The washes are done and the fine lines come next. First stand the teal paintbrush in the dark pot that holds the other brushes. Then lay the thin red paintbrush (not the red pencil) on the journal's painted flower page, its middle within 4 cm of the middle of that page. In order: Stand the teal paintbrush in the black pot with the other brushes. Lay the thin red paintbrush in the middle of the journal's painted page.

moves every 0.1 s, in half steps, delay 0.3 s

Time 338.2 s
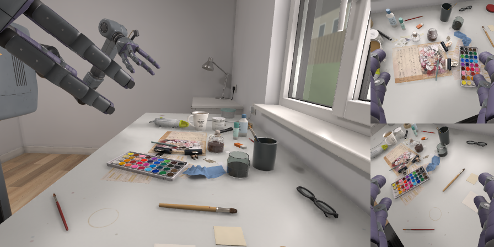C513 R459499335549559564564525428152t522413676i522587676m478587676r478413676e323472271 L451492495568568473467495406152t522588676i522412676m478412676r478588676e347527550

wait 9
L500502500t500499500i500501500m500501500r500499500
L504512496t500491500i500509500m500509500r500491500
L510526492500500502500t500488500i500512500m500512500r500488500
L518550486502502504500t500489500i500511500m500511500r500489500
L524570482502504504500t500492500i500511500m500511500r500489500
L528580478502504506500t500495500i500511500m500511500r500489500
L530584478504502506500t500495500i500511500m500511500r500489500
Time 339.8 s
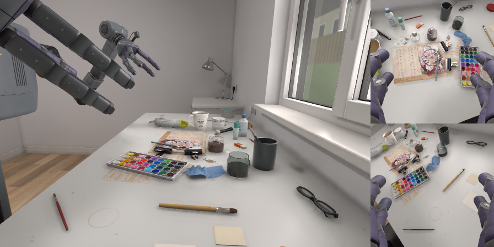C513 R459499335549559564564525428152t522413676i522587676m478587676r478413676e323472271 L452496493567569473467495406136t522577676i522423676m478423676r478577676e345528549

L532584476504502506500t500494500i500511500m500511500r500489500
L532584474504504508500t500493500i500511500m500511500r500489500
L534582474504504510500t500492500i500511500m500511500r500489500
L536582474506502510500t500492500i500512500m500512500r500488500
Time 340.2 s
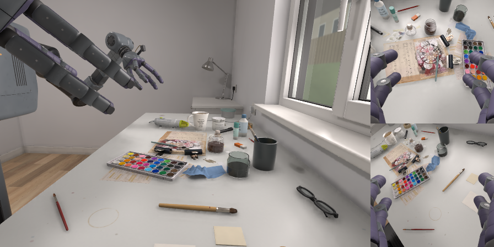C513 R459499335549559564564525427152t522413676i522587676m478587676r478413676e323472271 L459514489563572473464496407115t522569676i522435676m478435676r478565676e343529548

L538580472506504512500t500491500i500512498m500512498r500488498
L538574472506504514500t500491500i500512492m500512492r500488492
L530554478506502512500t500491499i500512485m500512485r500488485
L522534484506502508500t500491500i500512483m500512483r500488483
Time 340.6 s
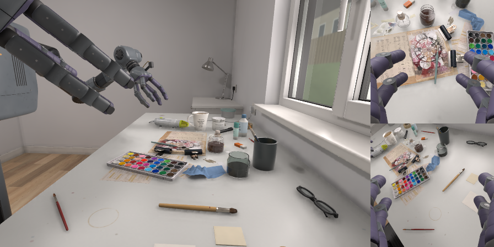C513 R459499335549559564564525427152t522413676i522587676m478587676r478413676e323472271 L466533483557578474462497407092t522560676i522449676m478449676r478551676e348522552

L516524488504502508500t500488492i500511488m500511488r500489488e538448514
L516524490504502508500t500488487i500510494m500510494r500490494e536448512
L516526492504502508500t500488483i500509498m500509498r500491498e536484498
L520526490504502510500t500489487i500513499m500513499r500487499e540528484
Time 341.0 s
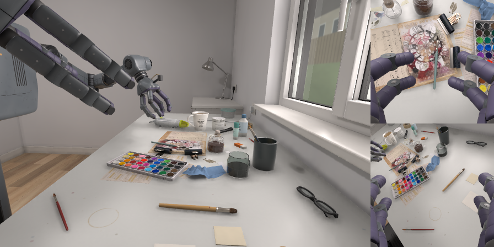C513 R459499335549559564564525427152t522413676i522587676m478587676r478413676e323472271 L472545478548585477461498408059t522546674i522468658m478468658r478532658e358510556

L522526484506502512500t500491493i500505500m500505500r500495500
L526526480508502514500t500493497i500505500m500505500r500495500
L528528478510502518500t500495499i500504500m500504500r500496500
L532536476512502522500t500495500
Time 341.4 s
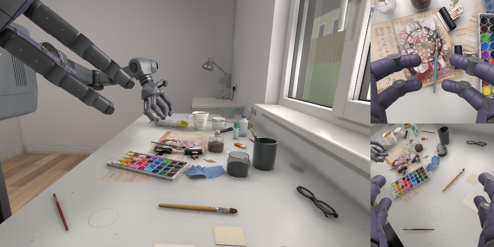C513 R459499335549559564564525427152t522413676i522587676m478587676r478413676e323472271 L475550476542588480460498409034t522531657i522479656m478479656r478521656e368513553

L536544472514504526500t500493500
L538552474516504528500t500494500
L534556476516502528500t500495500
L528558480514500526500t500500499i500501499m500501499r500499499
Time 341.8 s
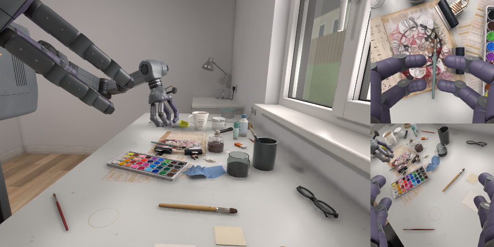C513 R459499335549559564564525427152t522413676i522587676m478587676r478413676e323472271 L481558471528595486458499409022t522524656i522483656m478483656r478517656e385524541

L522554486512500522500t500498499i500504498m500504498r500496498
L516542492508500516500i500501499m500501499r500499499
L508526496506500510500t500497500i500503499m500503499r500497499
L502512500t500498501i500498501m500498501r500502501
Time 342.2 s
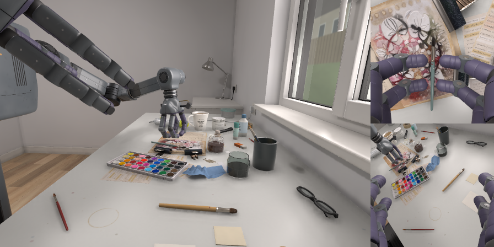C513 R460499335549559564564525427152t522413676i522587676m478587676r478413676e323472271 L488570467506600496457500410016t522519655i522484656m478484656r478516656e400528528

Lt500499501
hold
hold
hold
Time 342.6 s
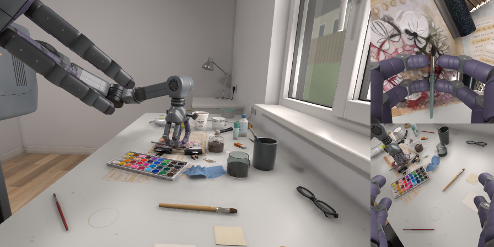C513 R460499335549559564564525427152t522413676i522587676m478587676r478413676e323472271 L489575466500600500456500410012t522516656i522486655m478486655r478514655e403528525

L498502500
L496506500
L494508502
L494508502
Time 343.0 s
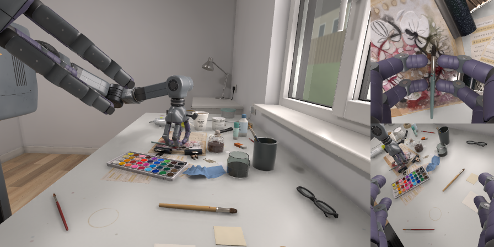C513 R460499335549559564564525428152t522413676i522587676m478587676r478413676e323472271 L489576466500600500456500410013t522516656i522484655m478484655r478516655e403528525

L496508500
L496508500
L498510500
L500510500
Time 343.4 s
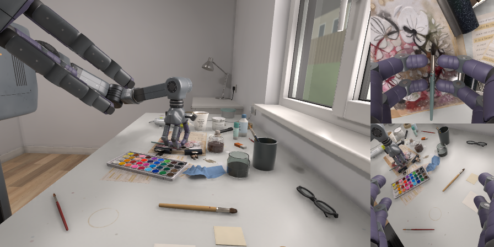C513 R459499335549559564564525428152t522413676i522587676m478587676r478413676e323472271 L488577466500600500456500410013t522516656i522484655m478484655r478516655e401528525

L500510500
L498510500e496510496
L500500500m500499501r500501501e500500500
Li500499501
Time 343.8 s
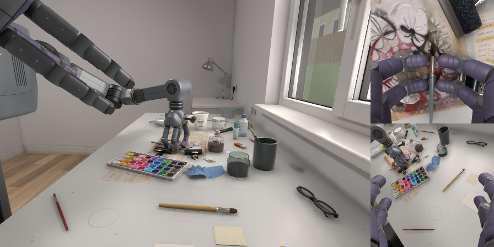C513 R459499335549559564564525428152t522413676i522587676m478587676r478413676e323472271 L488579466500600500456500410013t522516656i522484655m478484655r478516655e401529526

hold
hold
hold
hold
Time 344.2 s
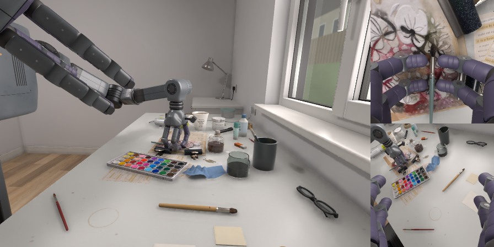C513 R460499335549559564564525428152t522413676i522587676m478587676r478413676e323472271 L488579466500600500456500410014t522516656i522484656m478484656r478516656e401529526

Lt500499500i500501500m500501500r500499500
Lt500495500i500505500m500505500r500495500
hold
Lt500496500i500505500m500505500r500495500
Lt500496500i500505500m500505500r500495500
Li500505500m500501500r500499500
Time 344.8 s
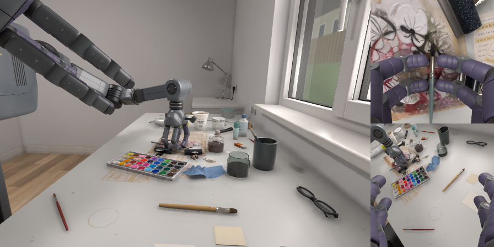C513 R459499335549559564564525428152t522413676i522587676m478587676r478413676e323472271 L488579466500600500456500410007t522513656i522487656m478487656r478513656e401529526

L498502500t500501499i500501499m500501499r500499499
Lt500499498i500504497m500505497r500495497
hold
hold
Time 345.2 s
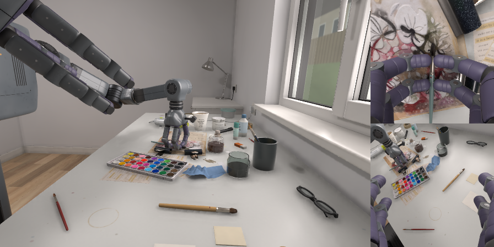C513 R459499335549559564564525428152t522413676i522587676m478587676r478413676e323472271 L488579466500600500456500410002t522511656i522490657m478488656r478512656e401529526

L502492502
L502476502498500498500
L502440500498500494500i500504498
L504408496496500490500t500498499m500505497r500494497
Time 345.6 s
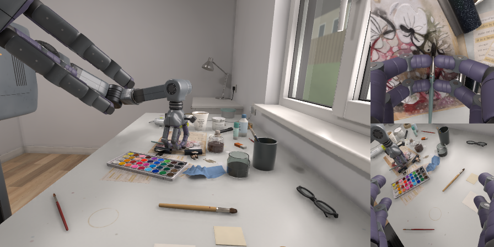C513 R459499335549559564564525428152t522413676i522587676m478587676r478413676e323472271 L488578466500600500456500410001t522511655i522490655m478489656r478511656e401529526

L520398486492500482500i500505497m500506496r500493496
L538410472490502474500t500497498i500506497m500507496e510488500
L552424464488500468500t500496498i500506496r500492495e510496492
L558434458486500466500i500507496m500508496r500491495
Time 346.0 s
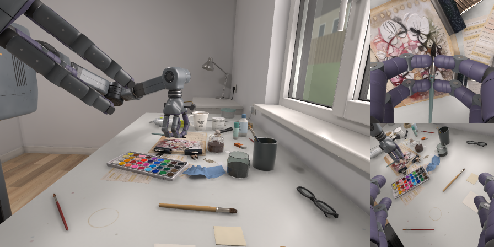C513 R459499335549559564564525428152t522413676i522587676m478587676r478413676e323472271 L490561465509600496456500410001t522511655i522490655m478489655r478511656e402524528

L562438456486500466500
L562440456486502464500t500496497m500509495
L562440456484502464500
L562444456484500464500
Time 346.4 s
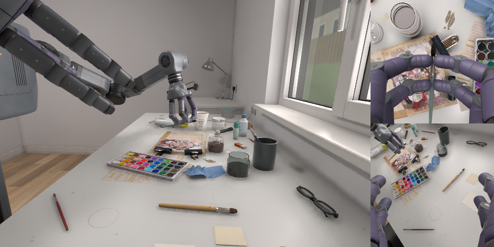C513 R459499335549559564564525428152t522413676i522587676m478587676r478413676e323472271 L505544455535593486456503410001t522510655i522490655m478489655r478511656e405523526

L562446456486500464500e508512482
L562446456486500464500e508514480
L562448456486500464500e506514480
L564448458486500462500
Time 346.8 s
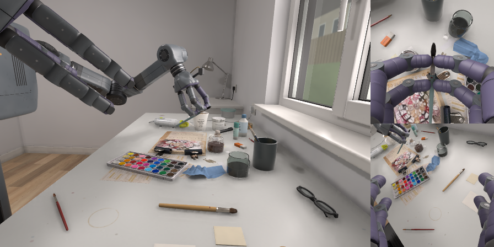C513 R459499335549559564564525427152t522413676i522587676m478587676r478413676e323472271 L518533446555580477457504410001t522510655i522490655m478489655r478511656e407524523

L562450456486500462500
L562452456486502462500
L564454456486502462500
L564454454486500464500
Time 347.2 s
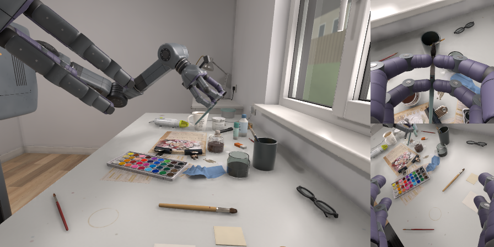C513 R459499335549559564564525427152t522413676i522587676m478587676r478413676e323472271 L532520436574560470458506409001t522510655i522490655m478489655r478511656e410526517

L564454454486500464500e514516456
L562454456486500462500
L560458458488500464500
L554464462490500468500
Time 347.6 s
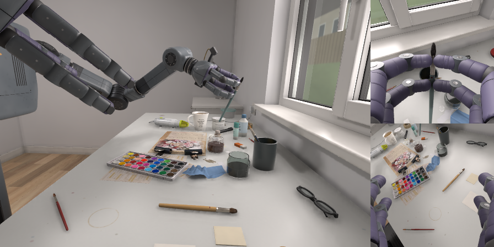C513 R459499335549559564564525427152t522413676i522587676m478587676r478413676e323472271 L547509426586536465459508409001t522510655i522490655m478489655r478511656e413528509

L538474472492500476500
L522486484494500486500
L510494494496500492500
hold
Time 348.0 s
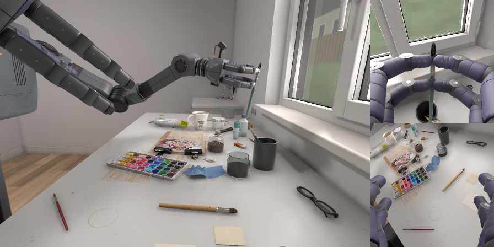C513 R460499335549559564564525427152t522413676i522587676m478587676r478413676e323472271 L558500418592513463461510408001t522510655i522490655m478489655r478511656e417529501

L500500500
hold
hold
hold
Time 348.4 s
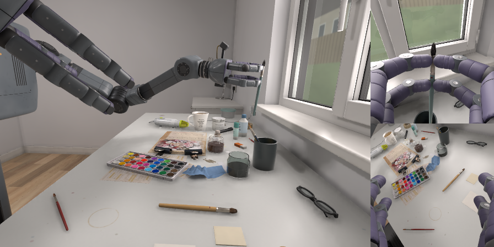C513 R460499335549559564564525427152t522413676i522587676m478587676r478413676e323472271 L560499417592509462462509408001t522510655i522490655m478489655r478511656e417529499

L512504498t500496498r500490494
L526510494498500502500
L546516488496500506500
L560524484494498506500
L558536486494498506500
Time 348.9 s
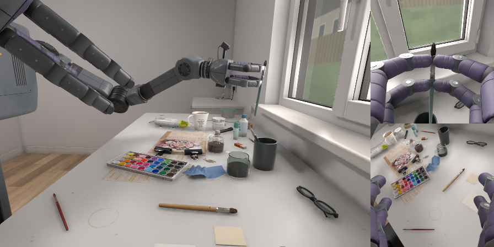C513 R459499335549559564564525427152t522413676i522587676m478587676r478413676e323472271 L563500416592510462461509408001t522510655i522490655m478489655r478511656e418528498

L544552492494500504500
L522562500496500502500
L502570506
L492572506
